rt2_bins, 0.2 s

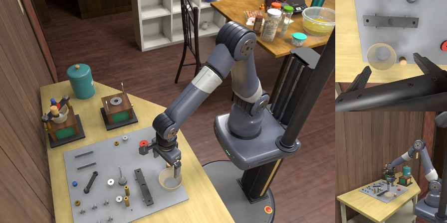R 471 115 113, 1 -1 -100, 37 -93 1, 108. Base. Camera 645 656 977, -22 -67 -71, -95 33 -1

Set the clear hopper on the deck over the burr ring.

0 123 146 116 128 128 141 5 128 128 128
